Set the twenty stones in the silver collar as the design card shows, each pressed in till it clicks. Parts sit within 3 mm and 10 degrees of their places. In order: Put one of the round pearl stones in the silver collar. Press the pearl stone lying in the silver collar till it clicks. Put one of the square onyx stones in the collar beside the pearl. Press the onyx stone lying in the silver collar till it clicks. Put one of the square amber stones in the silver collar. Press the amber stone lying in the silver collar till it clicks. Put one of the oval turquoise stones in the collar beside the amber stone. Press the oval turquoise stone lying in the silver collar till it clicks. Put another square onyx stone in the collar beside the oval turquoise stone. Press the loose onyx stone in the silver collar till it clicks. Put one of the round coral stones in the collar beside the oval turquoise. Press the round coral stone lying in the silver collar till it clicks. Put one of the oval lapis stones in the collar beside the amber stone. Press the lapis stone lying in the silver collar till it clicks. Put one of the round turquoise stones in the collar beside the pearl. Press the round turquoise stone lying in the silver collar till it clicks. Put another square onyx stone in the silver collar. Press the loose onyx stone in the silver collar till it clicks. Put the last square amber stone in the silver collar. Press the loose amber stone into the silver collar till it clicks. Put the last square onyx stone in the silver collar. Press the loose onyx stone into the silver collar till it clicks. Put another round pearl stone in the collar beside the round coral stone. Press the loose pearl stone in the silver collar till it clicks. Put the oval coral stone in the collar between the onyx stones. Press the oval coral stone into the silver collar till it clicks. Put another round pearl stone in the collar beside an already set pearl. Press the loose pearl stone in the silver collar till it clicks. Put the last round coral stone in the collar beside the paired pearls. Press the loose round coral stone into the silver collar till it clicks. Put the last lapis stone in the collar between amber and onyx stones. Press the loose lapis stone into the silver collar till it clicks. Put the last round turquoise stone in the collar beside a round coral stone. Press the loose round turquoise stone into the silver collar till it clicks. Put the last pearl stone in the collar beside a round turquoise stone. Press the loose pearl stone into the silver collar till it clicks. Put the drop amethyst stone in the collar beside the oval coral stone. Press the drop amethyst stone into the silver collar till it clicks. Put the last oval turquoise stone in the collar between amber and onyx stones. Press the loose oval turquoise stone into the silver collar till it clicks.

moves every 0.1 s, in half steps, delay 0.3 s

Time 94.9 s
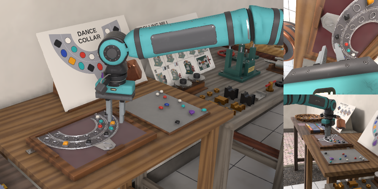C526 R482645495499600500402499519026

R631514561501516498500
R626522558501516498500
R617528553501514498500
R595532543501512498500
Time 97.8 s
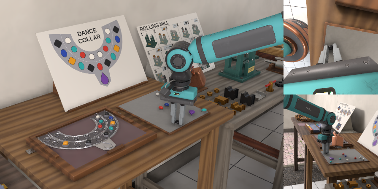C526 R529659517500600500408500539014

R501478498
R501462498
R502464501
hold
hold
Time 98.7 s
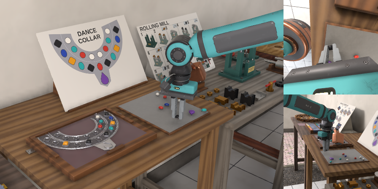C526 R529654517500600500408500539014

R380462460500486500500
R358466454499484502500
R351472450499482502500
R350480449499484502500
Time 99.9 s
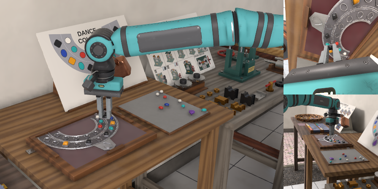C526 R470644498501600501402501518014

R373518460499486502500
R396520468499488502500
R420524475499490502500
R449526485
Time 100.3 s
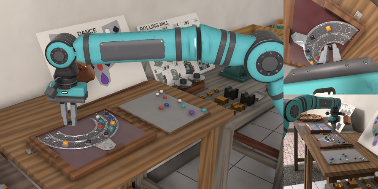C526 R442646489501600501400501507014

R471528490
R489524496
R497522498
R502516501
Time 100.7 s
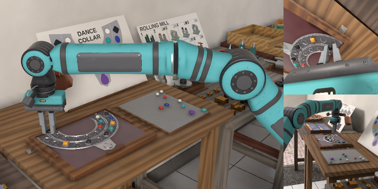C526 R428651484500600500400500502014

R502512501
hold
hold
hold
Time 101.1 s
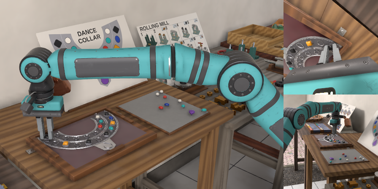C526 R427655484500600500400500502014

R502498501500500500510
R502498501500500500506
hold
hold
R504488500
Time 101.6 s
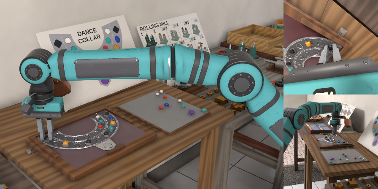C526 R427656484500600500400500502014

R504474500
R503468499
hold
R502488501
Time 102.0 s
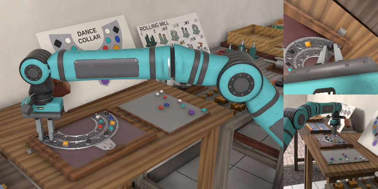C526 R427656484500600500400500502020

hold
hold
R504496500500500500480
hold
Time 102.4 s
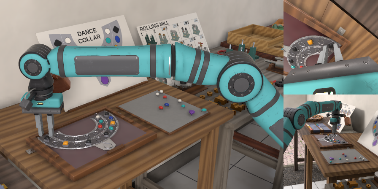C526 R427652484500600500400500502020

hold
R502496501
R502498501
R502508501
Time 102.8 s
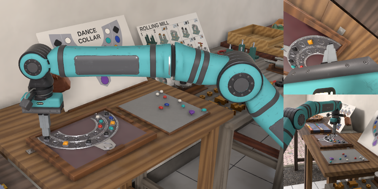C526 R427652484500600500400500502000

R502518501
R502522501
R504522500
hold
hold
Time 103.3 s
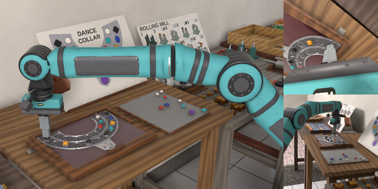C526 R427653484500600500400500502000

R502520501
hold
hold
R503496502
R507476504498500499525
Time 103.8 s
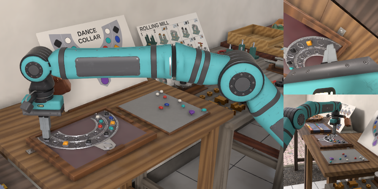C526 R427654484499600500400499502000

R521464519
R543456538
R569462565
R587470586
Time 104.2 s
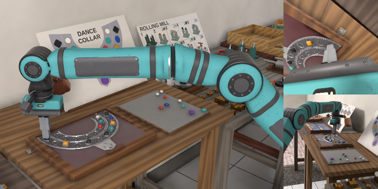C526 R427654484500600500400500502002

R600476599
R606480604
R608486605
R605490606
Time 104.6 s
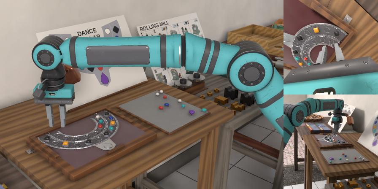C526 R436648493500600499400500502025

R605492606
R606494604
R608496605
R608498605
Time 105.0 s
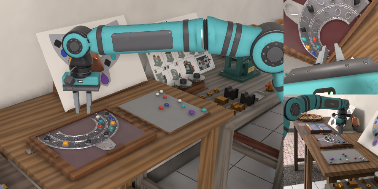C526 R454646511500600499400500502025

R607500607
R605502606
R605506606
R606508604
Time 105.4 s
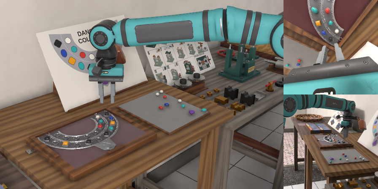C526 R469645527500600499400500502025

R606512604
R605514603
R602520600
R594524593
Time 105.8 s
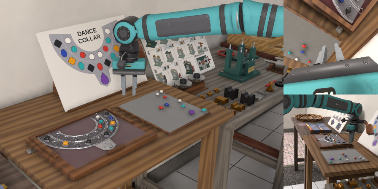C526 R489647547500600499400500502025

R578530574
R558528556
R533518530503500499500
R517508514
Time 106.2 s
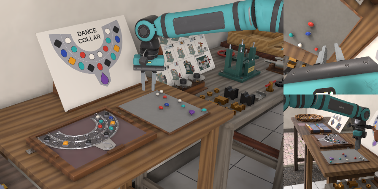C526 R506650564500600499400500502025

hold
hold
hold
hold
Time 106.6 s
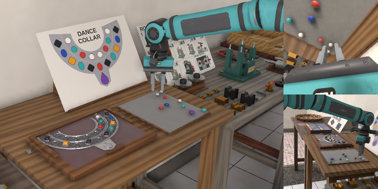C526 R514654572500600500400500502025

hold
R499498497
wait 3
R501510498
R501524498
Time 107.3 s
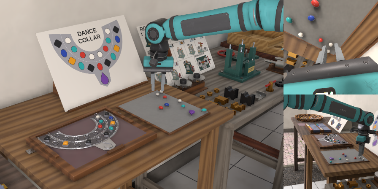C526 R514654572500600500400500502025

R501528498
R501522498
hold
R503502499
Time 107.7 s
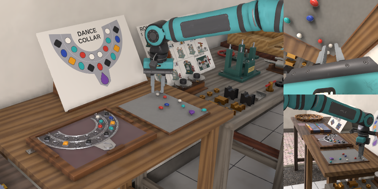C526 R514657572500600500400500502025

hold
R503498499500500500475
hold
hold
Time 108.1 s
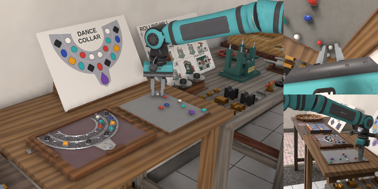C526 R514659572500600500400500502025

hold
R501486498
R501468498
R501460498
hold
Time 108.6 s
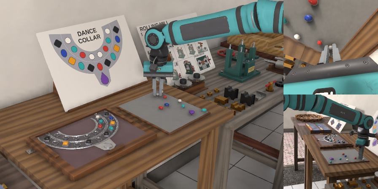C526 R514659572500600500400500502012

hold
hold
hold
R501496498
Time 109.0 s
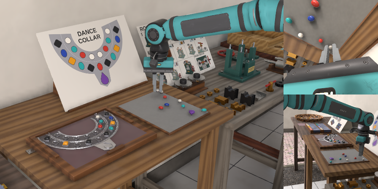C526 R514655572500600500400500502012

R499494495
R487480479500498500500
R472466456500496500500
R450458423500492500500
R431458394500490500500
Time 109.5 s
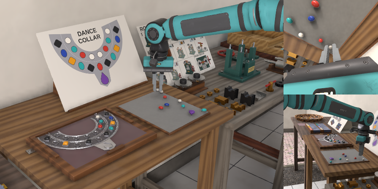C526 R514654572500600500400500502012

R417464375500488500500
R415472366499486502500
R413480365499486502500
R413486365499486502500
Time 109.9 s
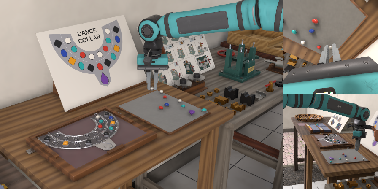C526 R506649561500600500400500498012

R411492364499488502500
R411496364497488501500
R411500364497488501500
R412506367497486501500
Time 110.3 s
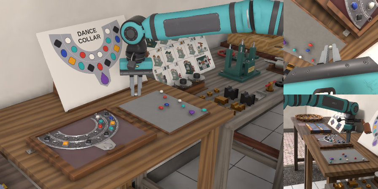C526 R493645541500600501400500491012

R417512375499488502500
R426518387499488502500
R442522407
R455524429499494502500
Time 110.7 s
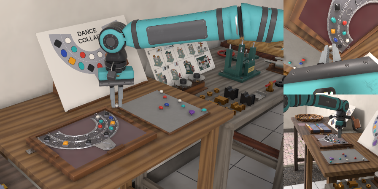C526 R476645515500600500401500483012

R471528454
R483528474
R494528490498498499500
R499522497
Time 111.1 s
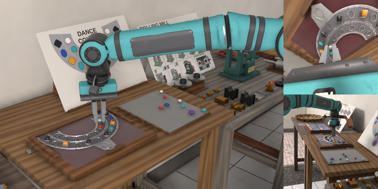C526 R465649498500600500403500477012

R503516499
R502510501
R502506501
hold
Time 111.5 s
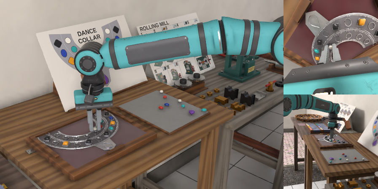C526 R462654495500600500403500476012

hold
R503498499502500501510
R503498499502500501507
hold
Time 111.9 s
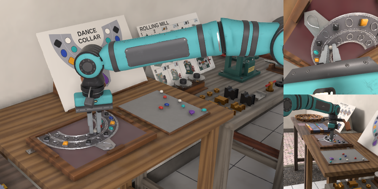C526 R462656495500600500403500476012

hold
R502494501
R502482501
R502472501
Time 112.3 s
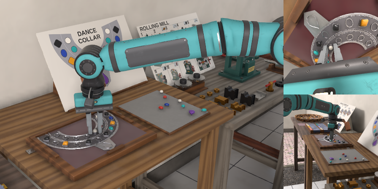C526 R462656495500600501403500476019

R503472499
hold
hold
hold
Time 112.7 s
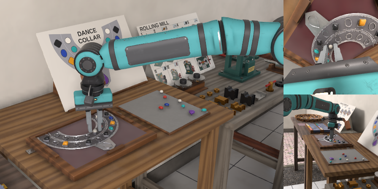C526 R462653495500600501403500476019

R502496501500500500481
hold
hold
hold
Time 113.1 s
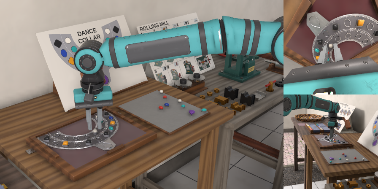C526 R462652494500600501403500476018

R503502502
R503514502
R502522501
R502524501
R502522501
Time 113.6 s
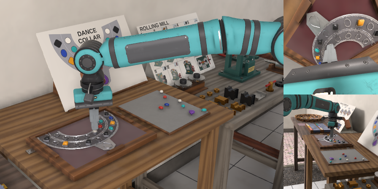C526 R462652495500600501403500476000

hold
R502520501498500499500
hold
hold
hold
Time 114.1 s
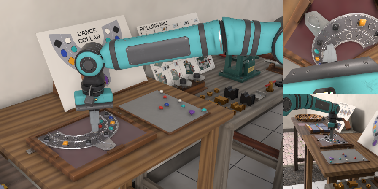C526 R462654495499600501403500476000

R502498501
R505476503500500500524
R521462516500492500500
R543452534500480500500
R571456561500468500500
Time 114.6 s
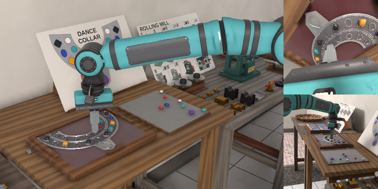C526 R462654495500600500403500476000

R591466582500458500500
R605476594500452500500
R612484598500450500500
R612494598500450500500
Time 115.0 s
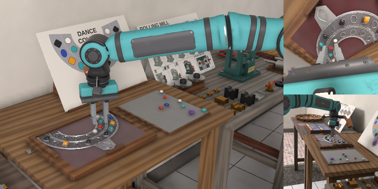C526 R468648499500600500406500467024

R612500598500450500500
R614506599502450501500
R612512598502450501500
R607520595502452501500
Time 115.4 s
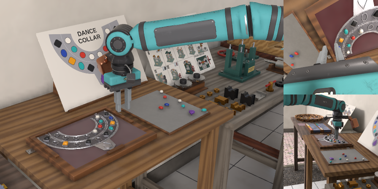C526 R486645516500600500419500441024

R600530587500454500500
R579536571501462498500
R559536550501470498500
R533524528
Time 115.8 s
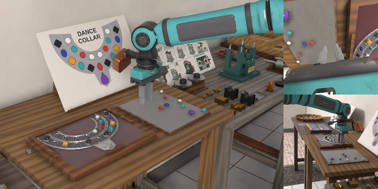C526 R504648532499600500440499420024

R516512512
hold
hold
hold
